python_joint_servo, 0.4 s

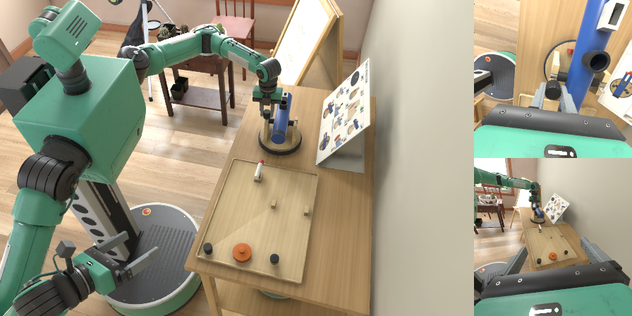R joints -12 52 54 130 -54 81 -52, 369 -372 407, 45 84 -30, 87 -34 35, 110. L joints 60 65 -61 108 79 -95 -50, 536 389 160, 0 -1 -100, 100 3 0, 29. Torso joints 639. Base. Camera 690 -663 1100, -18 63 -75, 97 23 -4
right.servo_j([-0.216, 0.915, 0.938, 2.267, -0.948, 1.405, -0.910])
right.gripper.move(0.110)
left.servo_j([1.054, 1.142, -1.059, 1.884, 1.386, -1.659, -0.865])
left.gripper.move(0.029)
torso.move(0.639)
base.move(0.000, 0.000, 0.000)

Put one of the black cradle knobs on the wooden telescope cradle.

left.servo_j([1.064, 1.146, -1.096, 1.879, 1.389, -1.626, -0.867])
left.gripper.move(0.000)
